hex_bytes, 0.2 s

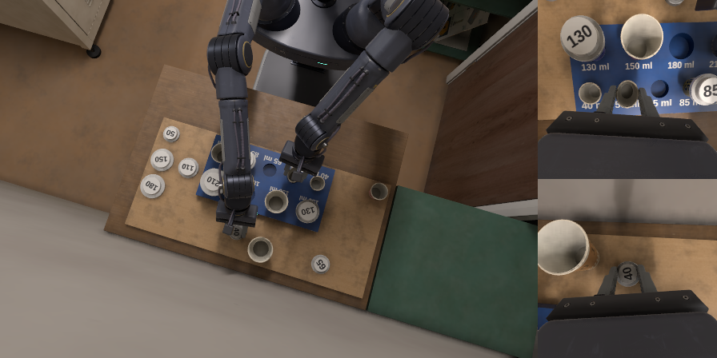R -95 1084 6, -9 85 -52, -99 -1 15, 36. L 78 1037 173, -14 94 -31, -91 0 41, 39. Base. Camera 1119, 0 99 15, 100 0 0

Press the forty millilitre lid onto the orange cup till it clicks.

7ED80281A80180A800AFE7D3806891800800800A92800800800
